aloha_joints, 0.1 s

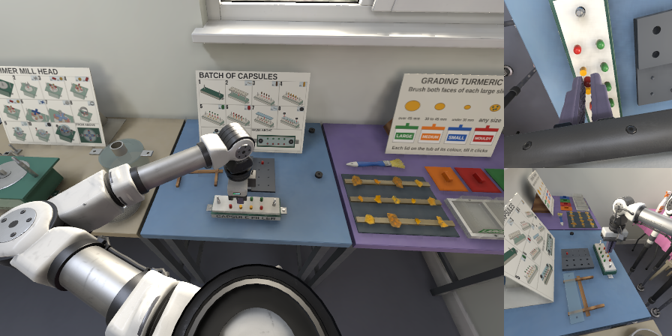R joints -76 88 89 134 91 91 32, 585 53 84, 1 0 -100, 100 0 1, 9. Torso joints 627. Base. Camera 247 4 615, 65 3 -76, 5 -100 0
[-1.322, 1.544, 1.560, 2.333, 1.587, 1.591, 0.558, 0.08, 0.627, 0.000, 0.000, 0.000]

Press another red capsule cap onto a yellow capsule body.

[-1.337, 1.529, 1.598, 2.346, 1.618, 1.576, 0.560, 0.05, 0.627, 0.000, 0.000, 0.000]
